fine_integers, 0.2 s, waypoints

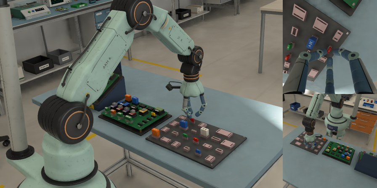R 536 -19 44, -1 0 -100, 100 0 -1, 20, tips 0 -18 147, 16 9 146, -16 9 146. Base. Camera -464 -789 740, 62 66 -43, 69 -71 -9
53595,-1864,4410,-22179,-22237,102,1989,0,-1805,14652,1552,904,14617,-1555,871,14606,0,0,0

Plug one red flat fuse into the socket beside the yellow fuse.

53583,-1864,2878,-22127,-22329,36,2033,0,-1806,14625,1581,933,14632,-1583,899,14621,54,-7,-2
